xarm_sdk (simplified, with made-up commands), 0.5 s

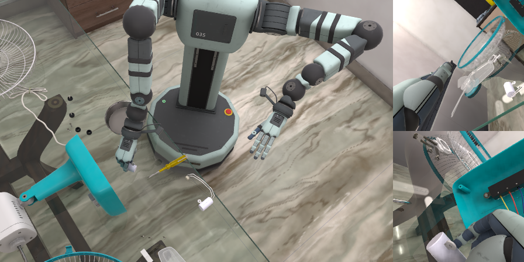R 574 -208 18, 15 -2 -99, 97 -20 15, 11, tips 13 23 104, 12 55 105, 6 38 53, -8 36 47. L 495 208 171, 36 -15 -92, -85 35 -39, 24, tips 47 -87 62, 23 -122 80, 4 -126 89, -15 -121 82. Camera 1059 -27 1133, -51 3 -86, -13 99 11
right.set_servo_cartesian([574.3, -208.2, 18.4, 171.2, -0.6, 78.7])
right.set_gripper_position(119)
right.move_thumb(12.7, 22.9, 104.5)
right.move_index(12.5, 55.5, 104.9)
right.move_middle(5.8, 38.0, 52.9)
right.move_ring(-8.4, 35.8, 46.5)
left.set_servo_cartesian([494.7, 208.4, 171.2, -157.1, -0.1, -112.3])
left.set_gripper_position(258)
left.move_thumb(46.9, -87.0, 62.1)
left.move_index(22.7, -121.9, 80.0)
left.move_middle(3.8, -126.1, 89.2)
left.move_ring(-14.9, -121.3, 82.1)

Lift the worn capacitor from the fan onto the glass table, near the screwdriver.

right.set_servo_cartesian([574.4, -208.4, 18.5, 171.2, -0.6, 78.7])
right.set_gripper_position(150)
right.move_thumb(12.5, 21.0, 104.5)
right.move_index(12.3, 58.3, 105.1)
right.move_middle(5.8, 38.0, 52.8)
right.move_ring(-8.4, 35.9, 46.5)
left.set_gripper_position(261)
left.move_thumb(47.0, -86.9, 62.7)
left.move_index(22.7, -122.1, 80.0)
left.move_middle(3.8, -129.2, 85.2)
left.move_ring(-14.9, -121.4, 82.1)
